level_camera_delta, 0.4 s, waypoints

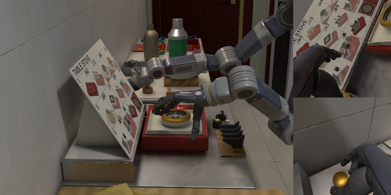R -162 563 1502, -50 77 -40, -65 -2 76, 31, tips 15 15 124, 15 79 126, 6 44 74, -10 40 66, -21 39 60. L 68 453 1030, -48 88 -1, 68 36 -64, 96, tips 15 18 120, 21 -109 123, 4 -112 122, -12 -113 118, -28 -110 98. Base. Camera 605, -1 34 94, 100 3 0

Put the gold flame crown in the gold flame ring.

R500502500500500500501t500500500i500500500m500500500r500500500l500500500 Lt500500500i500497498m500500499r500500500l500500500 B500500500
